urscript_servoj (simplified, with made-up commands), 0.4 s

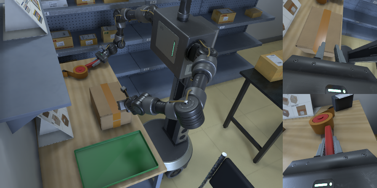R joints 38 69 -123 83 63 -1 -99, 436 -525 35, 90 24 -36, 25 -97 0, 22. L joints 91 47 -116 117 -22 13 -116, 443 117 208, -5 -76 -65, -100 6 0, 30. Torso joints 819. Base. Camera 807 938 1123, -36 -63 -68, -89 45 6
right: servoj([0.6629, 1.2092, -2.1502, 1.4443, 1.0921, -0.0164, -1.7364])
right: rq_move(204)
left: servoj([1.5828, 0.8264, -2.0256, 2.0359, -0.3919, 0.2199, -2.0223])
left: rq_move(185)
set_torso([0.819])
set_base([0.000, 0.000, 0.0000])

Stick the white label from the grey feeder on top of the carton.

right: servoj([0.6772, 1.2095, -2.1529, 1.4504, 1.0494, -0.0221, -1.7324])
right: rq_move(140)
left: servoj([1.6828, 0.7738, -2.0330, 2.1075, -0.5347, 0.1232, -1.9100])
set_base([0.000, 0.000, 0.0002])
